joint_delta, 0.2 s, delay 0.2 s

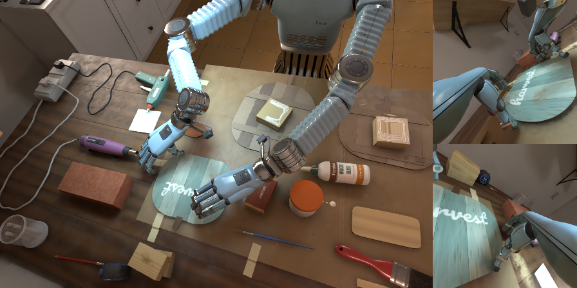R joints 87 64 -61 80 40 -83 78, 757 -345 25, -4 -3 -100, 75 -66 -1, 92, tips 16 34 127, 25 143 128, 7 144 127, -11 144 122, -28 147 106. L joints 101 19 -64 27 122 -29 -49, 839 -139 44, 21 -25 -94, -60 73 -33, 100, tips 16 -31 126, 25 -147 127, 6 -147 127, -11 -148 123, -27 -151 106. Torso joints 170. Camera 1020 49 774, -42 -29 -86, -31 94 -16

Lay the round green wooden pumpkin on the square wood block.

R487494498496491511508501t500500500i500500500m500500500r500500500l500500500 L498478521461509490463501t500500500i500500500m500500500r500500500l500500500
